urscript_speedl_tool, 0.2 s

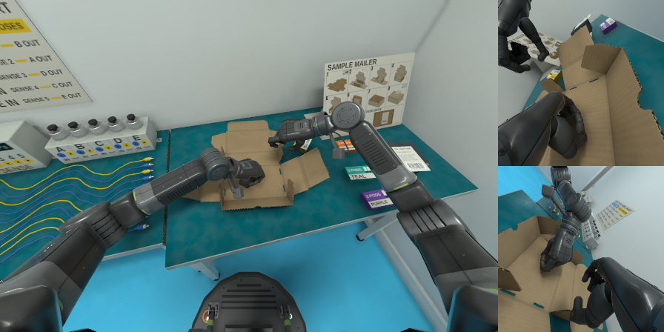R 111 451 427, -21 94 26, -97 -23 4, 17, tips 17 24 107, 17 70 108, 6 43 74, -10 40 66, -21 39 60. L 17 573 358, 8 100 6, -86 10 -50, 0, tips 17 -42 105, 19 -52 106, 7 -45 63, -10 -41 56, -22 -41 51. Base. Head 0 47. Camera 570, 0 79 61, 100 0 0

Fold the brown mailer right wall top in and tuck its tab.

speedl(in_tool([-0.197, 0.025, 0.110, 0.03, -0.21, -0.01]), a=5) # right
rq_move(209) # right
set_thumb([0.000, 0.000, 0.000]) # right
set_index([0.000, 0.000, 0.000]) # right
set_middle([0.000, 0.000, 0.000]) # right
set_ring([0.000, 0.000, 0.000]) # right
set_little([0.000, 0.000, 0.000]) # right
speedl(in_tool([0.000, 0.000, 0.000, 0.00, 0.00, 0.00]), a=5) # left
rq_move(255) # left
set_thumb([0.000, 0.000, 0.000]) # left
set_index([0.000, 0.000, 0.000]) # left
set_middle([0.000, 0.000, 0.000]) # left
set_ring([0.002, -0.008, -0.004]) # left
set_little([0.000, 0.000, 0.000]) # left
set_base([0.000, 0.000, 0.00])
set_head([0.00, 0.00])
